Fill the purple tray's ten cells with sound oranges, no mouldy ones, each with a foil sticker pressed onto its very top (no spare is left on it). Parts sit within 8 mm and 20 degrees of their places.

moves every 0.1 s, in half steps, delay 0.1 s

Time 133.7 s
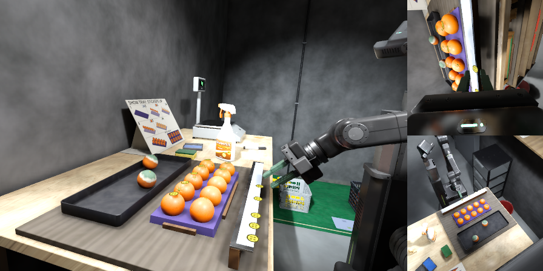C511 R551559398429567522564574480024e663480339

hold
hold
R492508503
R482516505
R482518505
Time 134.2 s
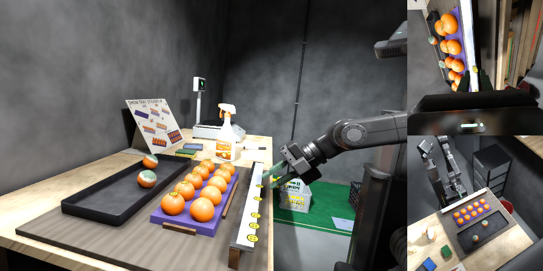C511 R550560399429567522564574480024e661480339

R488512503
R493506501
R493500501
R495496502
R495492502
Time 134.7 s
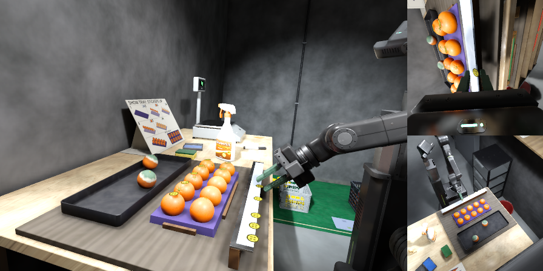C511 R547562399429567522564574480024e656478342

R494486499
R491478500
R491462500499500497500
R487448500498500495500
R461450504497500488500
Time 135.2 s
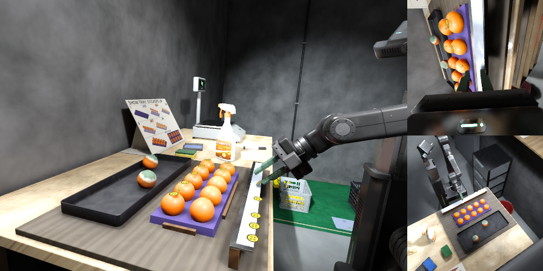C511 R545556400430568522565573480024e657478341

R431462510495500482492
R415482514493500477500
R410496514493500477500
R409504511492500479500
R414506511494500480500
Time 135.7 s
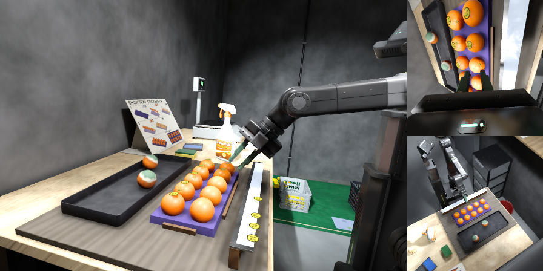C511 R525549403444581518577559476017e638474349

R434510509496500485500
R456516504498500490500
R481520498494500484500
R500526496491500472500
R517526492489500466500
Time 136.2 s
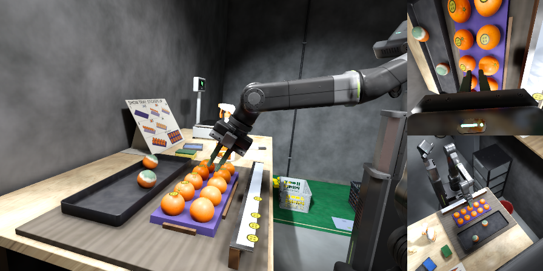C511 R512554405459590513586543473016e616475356

R527522488490500469500
R523510493494500480500
hold
R503500499
hold
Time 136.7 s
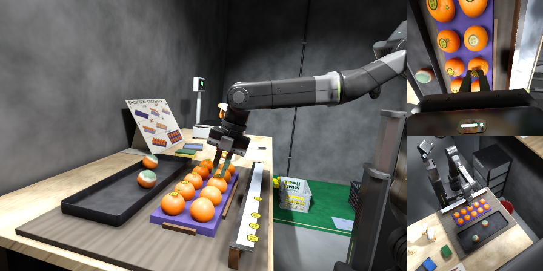C511 R516558403477597507593524471016e609476358

hold
R501498498
R503500499498500495500
R507504499496500485500
R507506499493500481500
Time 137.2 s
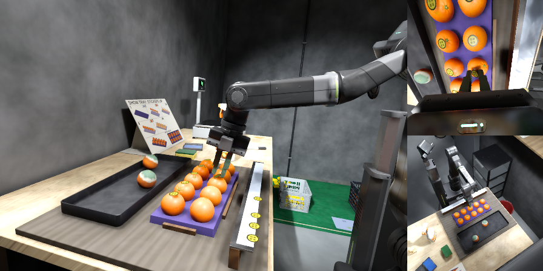C511 R516558403480598506593521471016e608476359

R505504498496500485500
R505506498498500490500
R503510497
R503510499
hold
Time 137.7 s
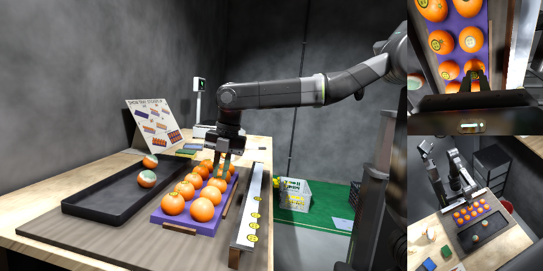C511 R517560403490599503595511470016e603478360

R503506497
R506506496
R509506495500500500508
R506506496
hold
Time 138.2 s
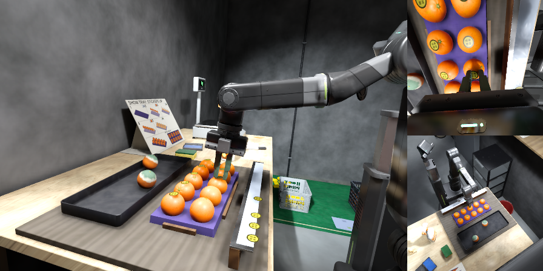C511 R518560403489599504595511470017e603477360

hold
hold
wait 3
R501496498
R502488496
R504490495
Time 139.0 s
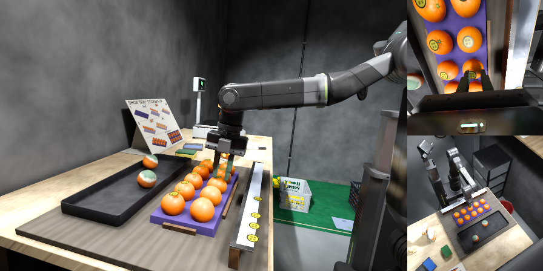C511 R518560403490599503595511470024e604477360

R508498497
R508506497
R503510497
R501506498
hold
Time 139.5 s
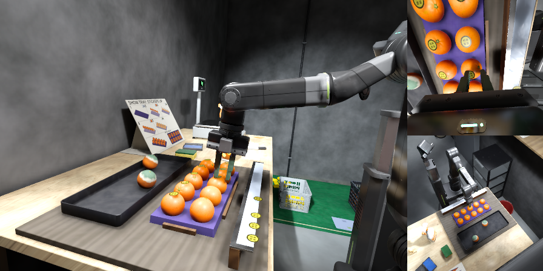C511 R519560403490599503595511470024e605477360

hold
R504476495501500503500
R511452490503500508500
R530450474507500519500
R546466457509500528500
R552480453509500533500
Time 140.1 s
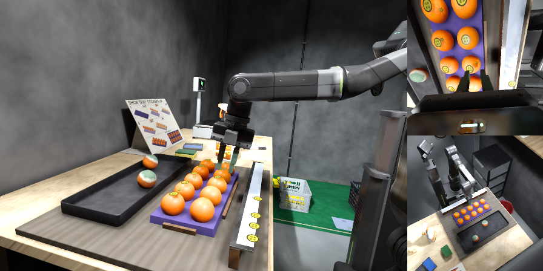C511 R521553400483598506594518471024e613475357

R549490456509500533500
R546496457511500534500
R546496457511500534500
R546498457509500533500
R545502459509500533500
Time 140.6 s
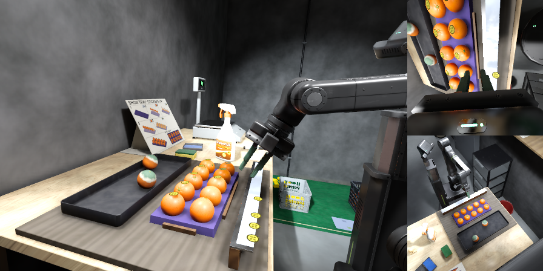C511 R535550388453587515583549474024e646475350

R544518461511500534500
R539534463510500531500
R523542473507498523500
R506544487502498514500
R498530495
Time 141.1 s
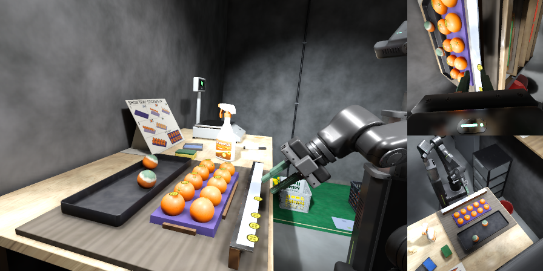C511 R545555379431569522566573480024e669482354

hold
R500500500502500501500
hold
hold
R490508502498500499500
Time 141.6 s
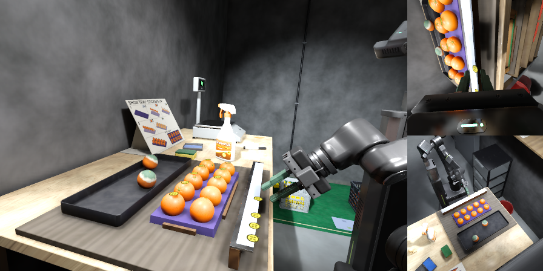C511 R545559378429566522564575481024e668481353

R484516506
R482516505
R488512503501500498500
R493506501
R496500500
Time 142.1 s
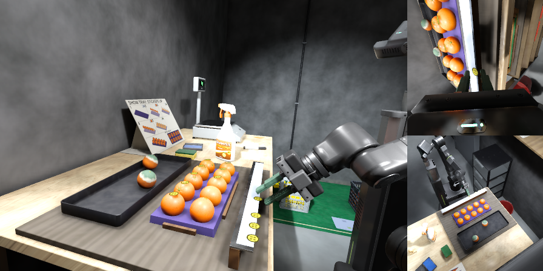C511 R542562380429567522564574480024e661479352

R496496500
R493492501
R492486503
R492478503
R490462502499500497500
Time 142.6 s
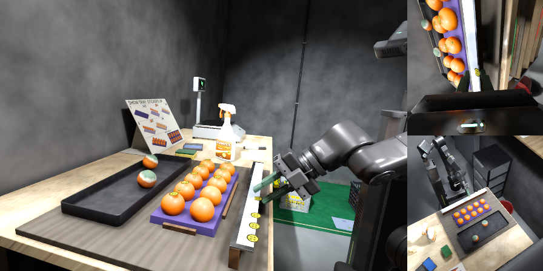C511 R540561380430567522565574480024e660479352

R486450502498500495500
R463450505497500488500
R433462511495500482492
R414482515493500477500
R410496518493500477500
